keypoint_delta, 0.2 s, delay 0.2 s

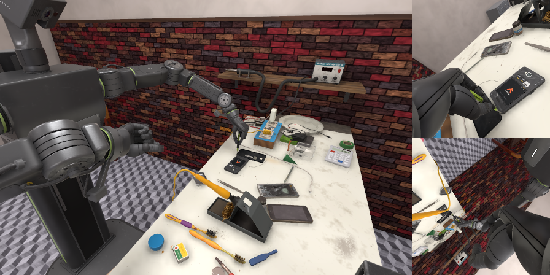R -102 242 406, 88 24 40, -46 29 84, 16, tips 14 20 91, 14 59 92, 5 37 62, -8 34 56, -18 33 50. L 151 476 829, -4 99 -11, -78 4 62, 0, tips 15 -29 104, 14 -46 106, 5 -38 53, -8 -34 48, -17 -32 45. Camera 558, 0 48 88, 100 0 0

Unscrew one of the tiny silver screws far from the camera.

R500500500499501503503499496t500499500i501500500m500499500r500500500l501500500 L508499493499500505478500501t501480492i504521490r500500500l500499500
